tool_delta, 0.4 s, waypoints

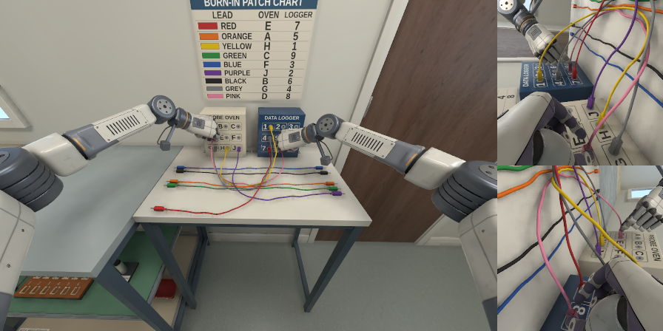R 140 340 609, -6 71 70, -100 0 -9, 8, tips 15 31 124, 15 63 125, 6 44 75, -10 40 66, -22 40 59. L -146 292 614, 8 70 70, -99 0 12, 6, tips 15 -31 124, 15 -62 125, 7 -43 74, -10 -40 66, -21 -39 59. Base. Head 0 34. Camera 400, 0 56 83, 100 0 0

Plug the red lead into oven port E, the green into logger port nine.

R467496428525500525501t500500500i500500500m500500500r500500500l500500499 L523515437477500476500t500500500i500500500m500500500r500500500l500500500 B500500500 E499500
